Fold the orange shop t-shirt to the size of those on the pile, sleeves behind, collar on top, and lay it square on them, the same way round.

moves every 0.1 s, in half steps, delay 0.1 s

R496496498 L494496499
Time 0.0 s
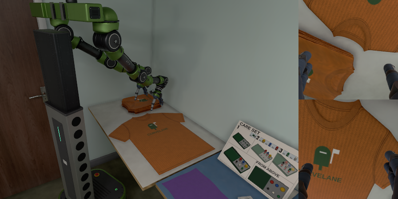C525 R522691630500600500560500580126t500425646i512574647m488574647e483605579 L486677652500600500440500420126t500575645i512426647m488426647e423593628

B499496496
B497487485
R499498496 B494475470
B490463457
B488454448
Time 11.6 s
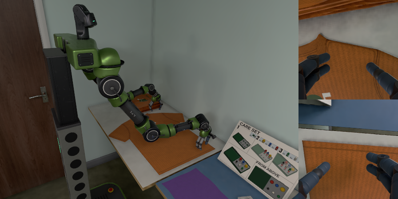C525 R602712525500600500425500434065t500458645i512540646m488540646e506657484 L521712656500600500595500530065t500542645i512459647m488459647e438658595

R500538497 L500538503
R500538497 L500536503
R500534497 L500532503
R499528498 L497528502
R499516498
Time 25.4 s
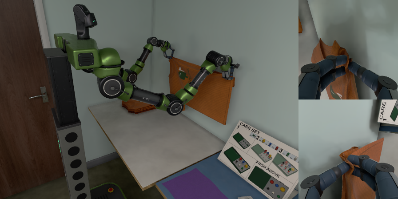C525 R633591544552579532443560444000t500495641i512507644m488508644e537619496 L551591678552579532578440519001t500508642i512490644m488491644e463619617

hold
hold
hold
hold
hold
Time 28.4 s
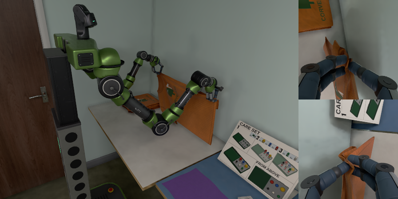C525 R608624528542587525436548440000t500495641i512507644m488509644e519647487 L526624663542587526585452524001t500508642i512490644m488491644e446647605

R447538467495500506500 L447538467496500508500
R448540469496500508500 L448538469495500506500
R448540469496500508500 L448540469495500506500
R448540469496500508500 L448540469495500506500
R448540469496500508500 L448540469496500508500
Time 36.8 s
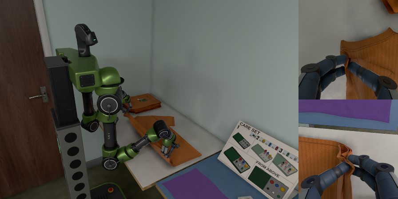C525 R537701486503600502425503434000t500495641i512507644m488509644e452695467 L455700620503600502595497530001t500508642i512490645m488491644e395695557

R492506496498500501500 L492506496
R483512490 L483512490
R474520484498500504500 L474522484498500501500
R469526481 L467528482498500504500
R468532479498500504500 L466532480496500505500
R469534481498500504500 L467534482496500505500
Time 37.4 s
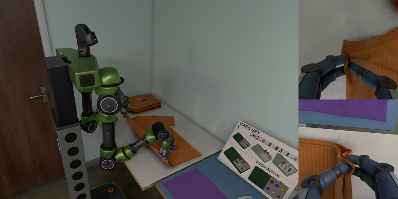C525 R535703484502600501425502434000t500495641i512507644m488509644e448695467 L453703618502600501595497530001t500508642i512490645m488491644e392694552

R469536481496500505500 L470536482496500505500
R470538482496500505500 L470538482
R470540482496500505500 L470538482498500504500
R473540483496500505500 L473540483496500505500
R473540483496500505500 L473540483497500507500
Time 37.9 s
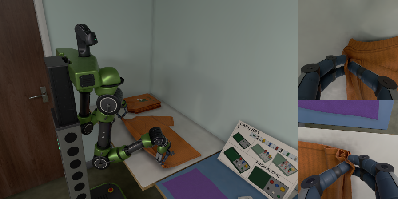C525 R528711480498600499425497434000t500495641i512507644m488509644e439693467 L446711614499600499595502530001t500508642i512490645m488491645e388693544

R477540485496500505500 L475542486497500507500
R479538488 L478538486
R483532490498500504500 L483532490498500504500
R488520494 L490520493
hold
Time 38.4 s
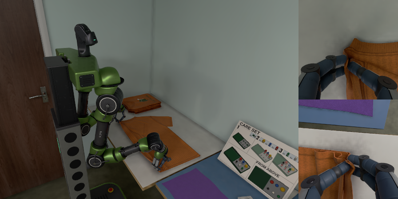C525 R523720477494600496425493434000t500495641i512507644m488509644e432692467 L441719611495600497595506530001t500508642i512490645m488491645e385691538

hold
hold
R499500498
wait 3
R500502500 L500500500
hold
hold
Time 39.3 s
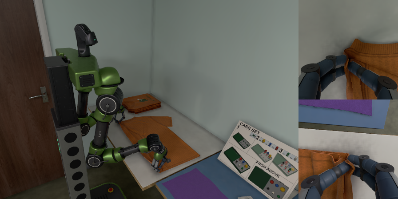C525 R522721476494600496426493434000t500495641i512507644m488509644e431691467 L441721611494600497595507530001t500508642i512490645m488491645e384691538

L498500501
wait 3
R499498498t500514492i500489495m500487494 Lt500484491i500514493m500513494
Rt500494501i500507501m500506500 L500498500t500504500i500496500m500494500
R499496498t500469505i500528503m500528503 Lt500528504i500474502m500473503
Rt500460504i500532503m500529503 L499496498t500534504i500468502m500467502
R500496500t500463502i500532501m500532501 L499496498t500536502i500468501m500468501
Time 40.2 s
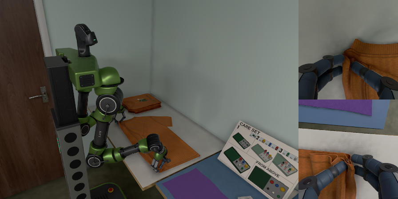C525 R522721476494600496426493434022t500481644i512520646m488521646e431692467 L441721611494600497595507530024t500520645i512479646m488479646e384691538

R500496500t500481500i500518500m500518500 L499496498t500519500i500483500m500483500
L499496498i500493499
R499496498t500499500m500503500 L497496500t500501500
R499496498 L497496500
R499494498 L497494500
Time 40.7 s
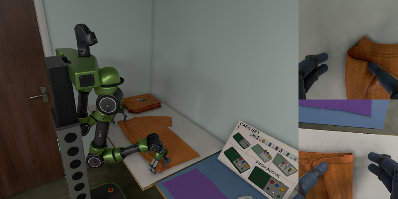C525 R523720476494600496426493434073t500454645i512544647m488544647e432692467 L440720611494600497595507530073t500546646i512456647m488455647e384691538

R499494498
R499492498 L500494500
R498492501 L500492500
R498490501 L500490500
R500490500 L499488498
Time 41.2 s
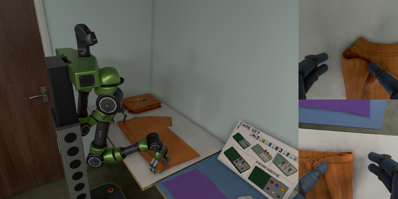C525 R522719476494600496425493434072t500455645i512544647m488544647e432692467 L440719611494600497595507530073t500545646i512456646m488455647e385691538

R499486498 L500486500
R500480500502500499500 L500480500500500497500
R500474500502500496500 L500474500502500496500
R504468502 L501468502502500496500
R505464504504500495500 L505464504504500495500
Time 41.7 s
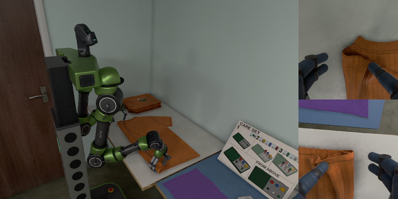C525 R523715476495600497425494434072t500455645i512544647m488544647e433692468 L441715611495600497595505530073t500545646i512456646m488455647e385691539

R510460507504500495500 L512460506504500495500
R514458509504500495500 L517460510504500495500
R522462514504500495500 L522462514504500495500
R526466516 L524466517
R521478512502500496500 L518478512500500497500
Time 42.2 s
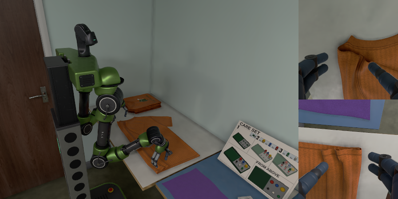C525 R526707478499600499425498434072t500455645i512544647m488544647e437693467 L444707613499600500595501530073t500545646i512456646m488455647e387693543

L510488507500500497500
hold
hold
hold
R505500504t500504500i500496500m500496500 L511500502t500496500i500504500m500504500
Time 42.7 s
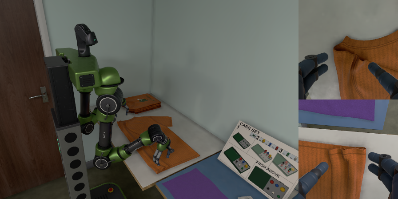C525 R528705480500600500425500434072t500455645i512544647m488544647e441694467 L446705614500600500595500530073t500545646i512456646m488455647e389693546

R514500509t500512500i500488500m500489500 L528500505t500488500i500512500m500511500
R524500517t500512500m500489500 L547500510i500512500
R532502521t500512500i500488500m500488500 L559502514t500497500i500501500m500502500
R542502527500502500500t500503499i500498499m500498499 L576502517t500492498i500507499m500507498
R549502531t500512497i500490498m500490498 L588502520t500497500i500503500m500504500
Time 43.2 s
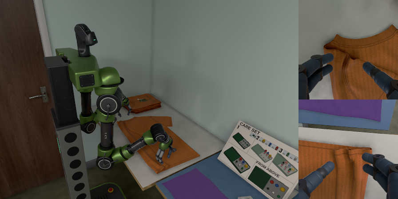C525 R532705482500600500425500434048t500467645i512532647m488533647e445694467 L454705616500600500595500530055t500536646i512464647m488464647e391694551

R553502533t500505500i500495500m500495500 L597502521500498500500t500491498i500507499m500507498
R556502533t500510498i500491498m500491498 L601502523t500482495i500514497m500514497
R556502536t500499502i500499501m500499501 L601502523t500501500i500501500m500501500
R556502536t500506499i500494499m500494499 L601502523t500505502
R556502536500502500500t500497502i500502501m500501501 L601502523
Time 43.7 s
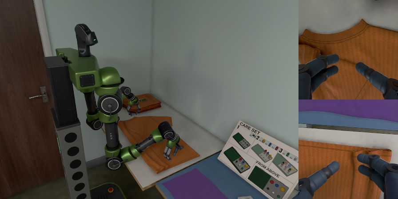C525 R544706490500600499425499434033t500475644i512525646m488525646e457695467 L474706621499600500595501531033t500524643i512474645m488474645e402695564

R555502535 L602502522
R556502536m500503501 L602502522
R556504533 L602502522500498497500
R557504535t500499500 L601502523
R556502536 L601502523
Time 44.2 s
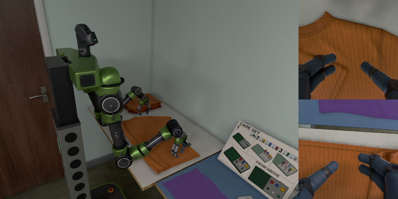C525 R556707497499600499424499435036t500473646i512526646m488526647e469694470 L496707626500600500595500531045t500532646i512470646m488469646e417692575

R556502536502502499500 L601502523
R555502535 L601502523
R555502535 L601502523502498499500
R555502535 L602502522
R556502536 L602502522
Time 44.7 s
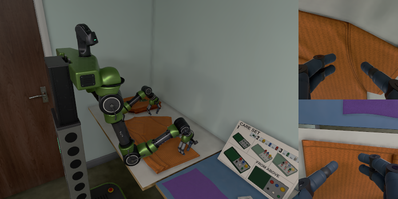C525 R568708505499600500424499435036t500473646i512526646m488526647e480692473 L518708631500600500595500532045t500532646i512470646m488469646e432686582

R556502536 L601500523
R556502536 L599500525
R553502533499502498500 L597500521
R549500531 L588502520
R542500527 L576500517
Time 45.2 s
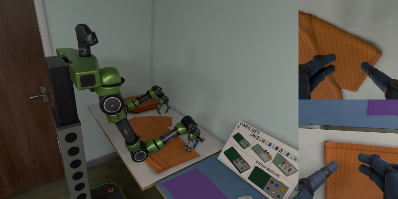C525 R580709512499600499423499436036t500473646i512526646m488526647e490688477 L539709636500600500595500532045t500532646i512470646m488469646e448676589

R534498523 L559500514500498500500
R524500517 L547498510
R514498509 L529498506
L512498503500500497500
hold
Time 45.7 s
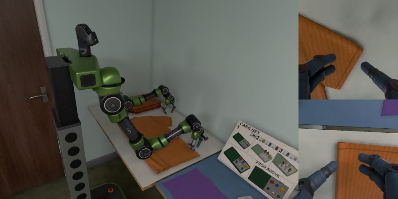C525 R587709516499600499423499436036t500473646i512526646m488526647e497685480 L551709639499600500594501533045t500532646i512470646m488469646e458667593

hold
L497498500
hold
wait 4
R498502501 L497504500
R498508501 L498508501500502500500
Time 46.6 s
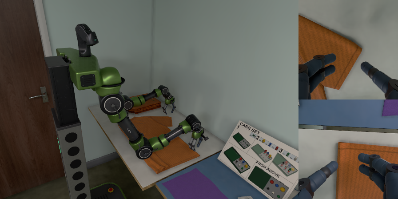C525 R587709516500600499423499436036t500473646i512526646m488526647e497685480 L551709639500600500594500533045t500532646i512470646m488469646e458667593

R501516502501500502500 L500516500498504501500
R501522502500500503500 L500520500498506501500
R503526500 L500526500500508503500
R503528500498500501500 L500528503500508503500
R503528500498500501500 L500528503498508501500
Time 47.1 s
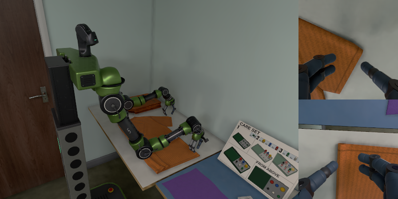C525 R587713517498600499423498436036t500473646i512526646m488526647e497685480 L551713639499600500595501530045t500532646i512470646m488469646e459666593

R503530500498500504500 L500528503498508501500
R503528500 L500528500498508501500
R504528499 L500530500498508501500
R503528500498500501500 L500528500498508501500
R503528500 L500526500498508501500
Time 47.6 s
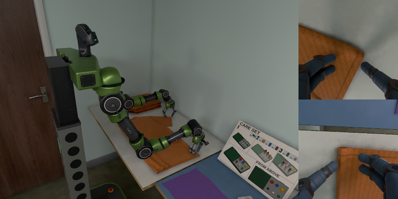C525 R588720517496600498423496436036t500473646i512526646m488526647e497685480 L552720639498600498597503524045t500532646i512470646m488469646e460665594

R503522500498500501500 L500522500498508501500
R502516499 L498516501
R500508500
Rt500499500
Lt500501500
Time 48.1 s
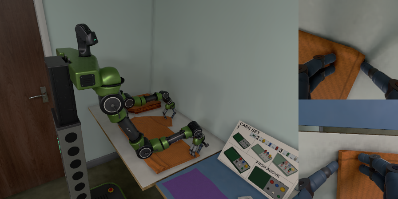C525 R589723517496600497423495436036t500473645i512526646m488526647e497685481 L552723639497600498598503520044t500531645i512470646m488469646e461663595

Lt500501500
Rt500498501 L497506500t500502500i500499501
hold
R498506497t500504501i500496501m500495500 Lt500496500i500504500m500504500
R495506496i500496500 L494506499i500505500
R494506495t500505500i500495500m500494500 L492506499m500504500
R490508493t500506500i500494500m500494500 L488506497t500496500i500505500m500504500
R489508491t500506500m500494500 L488506497t500496500i500505500m500504500
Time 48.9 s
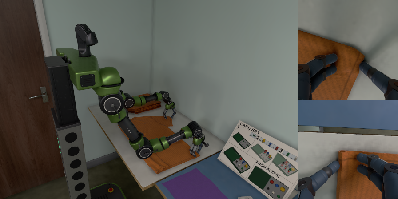C525 R589723517497600498423496436031t500476646i512524647m488524647e497685480 L552723640497600498598503520040t500529645i512472646m488472646e461663595

R489506491t500505500i500495500m500494500 L488506497t500496500m500504500
R490506493t500505500i500495500m500494500 L488506497t500496500i500504500m500504500
R491506494t500505500i500495500m500494500 L488506497t500496500i500504500m500504500
R490506493t500505500i500495500m500494500 L488506497t500496501i500504501m500504501
R490506493t500505500i500495500m500494500 L488506497t500496501i500504501m500504501
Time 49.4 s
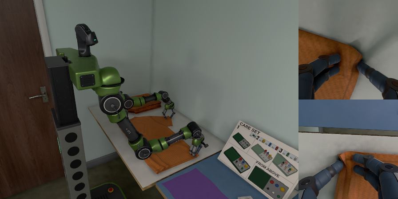C525 R588723516496600497423495436016t500483646i512516646m488516647e496685480 L551723639497600498598503520029t500524645i512478646m488478646e459665595

R490506493t500505500i500495500m500494500 L488506497t500496500i500504500m500504500
R491506494t500505500i500496500m500494500 L488506497t500495500i500505500m500505500
Rt500505500i500496500m500494500 L488508497t500494500i500505500m500505500
R495506496t500506500i500495500m500494500 L488506497m500504500
R495508496t500507499i500495500m500494499 L488506497t500495500i500504500m500505500
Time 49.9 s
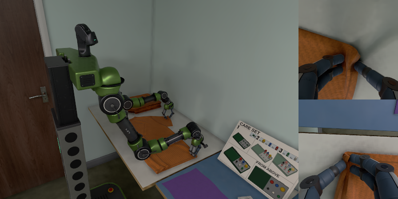C525 R587723515496600497423495436005t500488646i512510646m488509647e495686479 L549723639497600498598503520018t500519645i512484646m488484646e458666594

Rt500502499i500495500m500499499 L488506497t500495500i500504500m500505500
Ri500494500 Lt500495500i500504501
Ri500494500 L492506499t500495500i500504501m500504500
Rt500503499i500499499 Lt500495500i500504500m500504500
Rt500513494i500492496m500491496 Lt500495500i500504500m500504500
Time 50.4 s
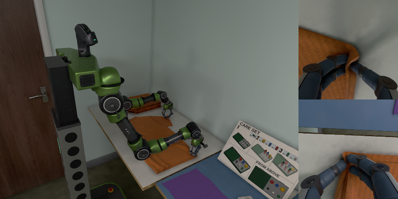C525 R586723514496600497423495436001t500488646i512505647m488508647e495686479 L547723639497600498598503520004t500512646i512491646m488491646e456668594

R497508500t500524487i500485491m500483492 Lt500494500i500505500m500505500
Rt500530482i500478488m500477488 Lt500496499m500505500
Lt500499499i500501500m500506500
Lt500491496i500506497m500506497
Lt500480490i500514493m500514493
Lt500470483i500521489m500521488
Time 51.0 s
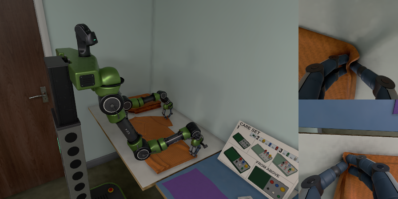C525 R586723514496600497423495436000t500491645i512504646m488506646e495686479 L547723639497600498598503520001t500511647i512493647m488494648e456668594

Lt500468480i500524487m500523487
Lt500470482i500523488
Lt500471482
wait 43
Lt500492496i500507495m500506495
hold
hold
Lt500488493i500509494m500509494
Lt500483490m500510494
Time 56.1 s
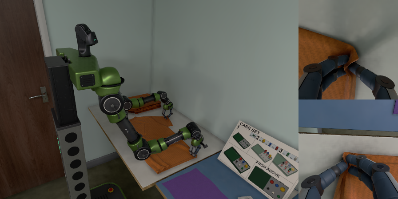C525 R586723514496600497423495436000t500491645i512504646m488506646e495686479 L547723639497600498598504520000t500508644i512493645m488492645e456668594

Li500510494
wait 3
Rt500509497i500495496m500493495
hold
Rt500510496
Rt500518491i500493495m500491494
Rt500517491i500492494 L497502500
Ri500491494
hold
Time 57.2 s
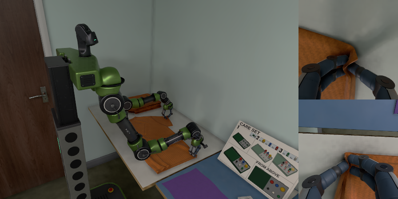C525 R586723514496600497423495436000t500493644i512508644m488508644e494686479 L547723639497600498598504520000t500506643i512492644m488492644e456668594

Rt500516492
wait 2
R500498500502500499500 L500490500502500499500
R503494500502500496500 L503476500503500498500
R507486503504500492500 L504454499504500495500
R507480503507500490500 L503438498504500492500
R508472501508500487500 L499424496505500489500
